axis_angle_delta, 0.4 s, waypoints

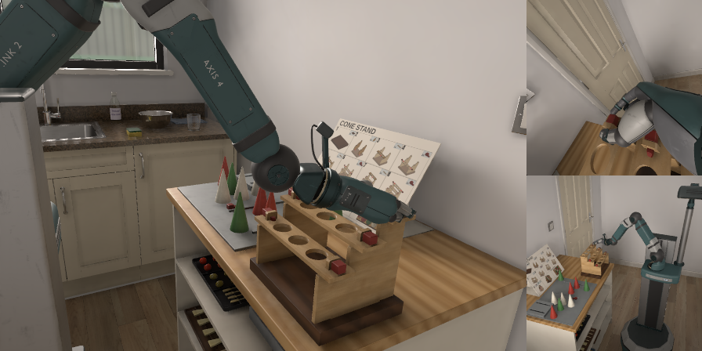R -119 -652 231, 34 -88 -33, -94 -29 -19, 21, tips 15 22 124, 16 71 125, 6 45 63. Base. Camera -582 -183 473, 87 -39 -31, -40 -91 4

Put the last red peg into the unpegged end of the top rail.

position: 5.2 1.1 3.0; rotation: 0.47 0.44 0.76 7.2; gripper: 1.1; thumb: 0.1 0.7 -0.1; index: 0.0 -0.7 -0.1; middle: 0.0 -0.1 1.1
base: 0.0 0.0 0.0
